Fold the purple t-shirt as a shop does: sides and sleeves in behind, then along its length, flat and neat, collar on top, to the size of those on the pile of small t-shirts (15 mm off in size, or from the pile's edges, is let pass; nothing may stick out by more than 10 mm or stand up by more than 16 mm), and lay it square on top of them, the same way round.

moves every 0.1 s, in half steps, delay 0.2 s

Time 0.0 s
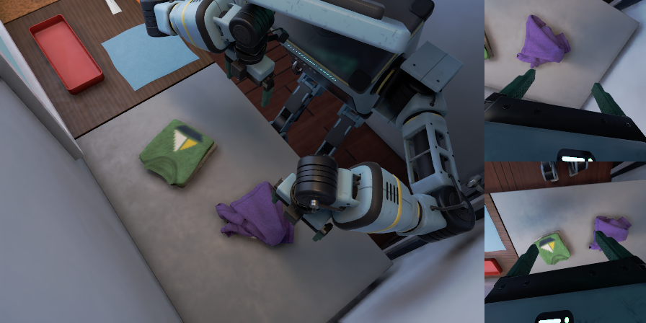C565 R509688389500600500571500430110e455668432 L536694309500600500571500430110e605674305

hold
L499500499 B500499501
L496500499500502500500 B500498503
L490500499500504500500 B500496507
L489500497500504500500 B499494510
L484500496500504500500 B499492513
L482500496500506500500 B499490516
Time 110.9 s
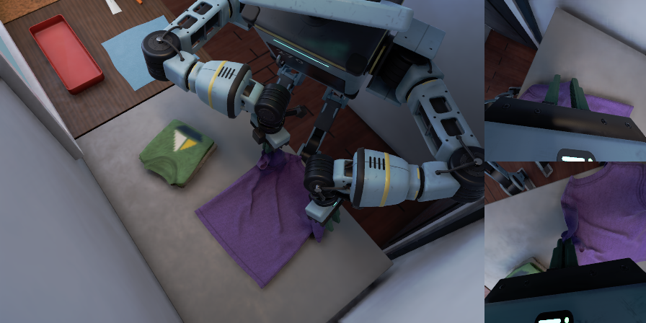C565 R525731369503600496560496420002e456680409 L569737316534589471435500424020e626674327

R524502476492466500500 L501500490499500499500
R525504477494466500500 L501500493
R524506476494464500500 L500500494
R524508476493464499500 L500500494
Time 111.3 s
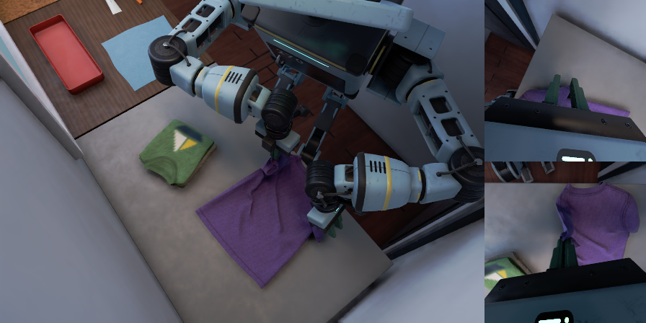C565 R531731364505600493578492438002e460681406 L570737312535588470435500424020e626674327

R524510476493466499500 L500500494
R524512476493466502500
R525514477490466502500 L500502497
R525520477490466502500
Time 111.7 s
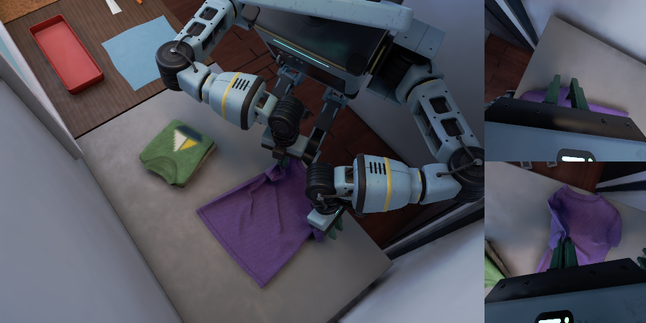C565 R536733358508599491592489461002e465683403 L570737311536588469435500424020e626674327

R522524477492466503500
R522530477490466504500
R524534478489468503500
R521538478489468503500
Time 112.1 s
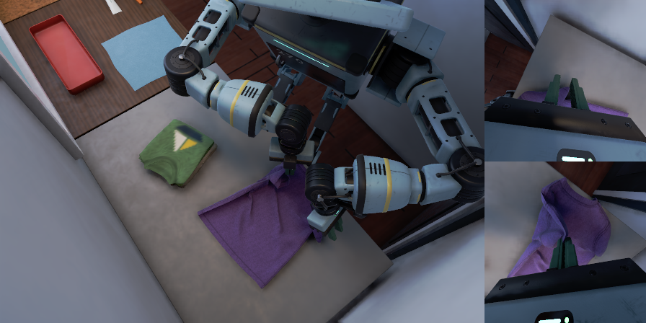C565 R541737353509599487599489487002e470685401 L570737311536588469435500424020e626674327

R521542478489470503500
R518548481489474503500
R517552483490476504500
R511546486492482503500
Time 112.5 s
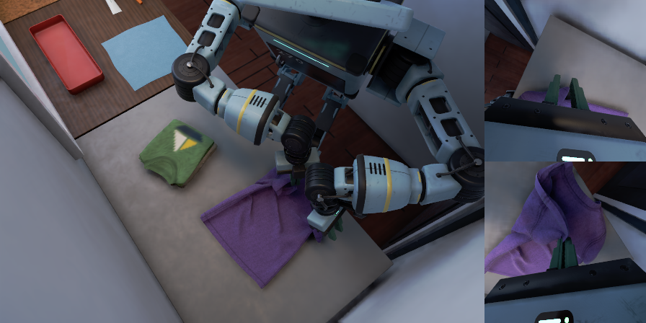C565 R546745349510598481599492512002e474689399 L570737311536588469435500424020e626674327

R508536491493488502500
R504518496
R501506499500498500500
hold
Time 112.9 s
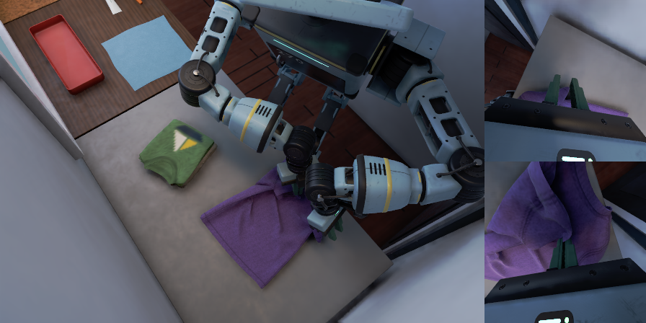C565 R549755346511597476597495526002e477694398 L570737311535588469435500424020e626674327

hold
R500500500500500500522
hold
hold
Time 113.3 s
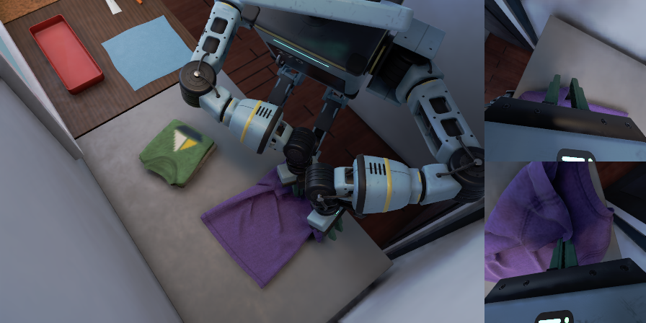C565 R549756345511597476596495527002e477694398 L570737311535588469435500424020e626674327

hold
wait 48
R500490503 L491494497500494503500
R499480504 L483490495500486508500
R497470506 L473486491499478513500
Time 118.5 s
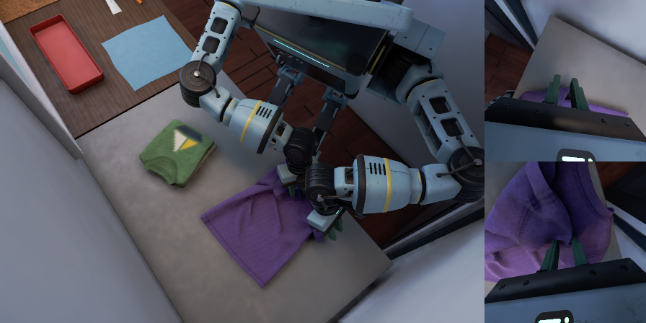C565 R549756345511597476596495527024e477694398 L570737311535588469435500424020e626674327

R497464509 L466484486497472517500
R496466510501502501500 L463486486499468518500e482494499
R493472510504506501500 L460488489499468518500e482492499
R492474511507510501500 L460488489500468517500
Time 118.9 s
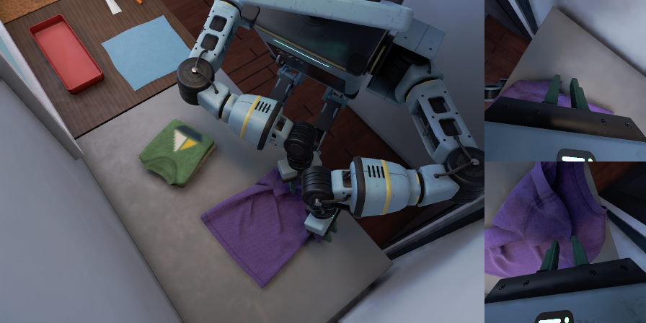C565 R549750347511597476596495527024e476691398 L564734309532591474448494415020e623674327

R490476513509514503500 L460488489503468514500
R488480516510516504500 L460490489503468514500
R488480519511516503500 L457490489504468515500
R485480519510516501500 L456490491504466515500
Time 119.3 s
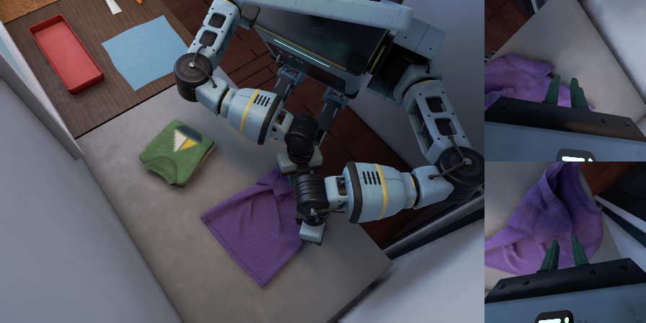C565 R547744349508598480598496519024e475687398 L556731306526595482471489405020e618673326

R485482519510516501500 L457492492503466514500
R482484521511516503500 L457492492503468514500
R481484523510516504500 L456492491504468515500
R479486522509516503500 L455494492504468515500e472496500
